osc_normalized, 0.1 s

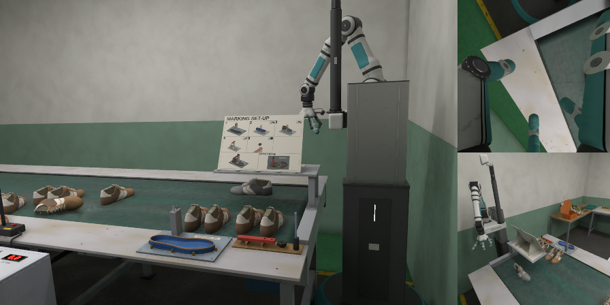R 235 356 320, 1 -1 -100, -22 97 -1, 88, tips 0 -54 146, 109 -36 132, 30 41 146, -30 41 146, -110 -36 132. Base. Camera -1881 122 578, 93 33 -17, 32 -94 -5

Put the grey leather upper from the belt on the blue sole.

[-0.091, 0.145, -0.065, 0.001, -0.001, 0.159, -0.14, 0.000, 0.000, 0.000, 0.000, 0.000, 0.000, 0.000, 0.000, 0.000, 0.000, 0.000, 0.000, -0.005, -0.002, -0.010, 0.000, 0.000, 0.000]
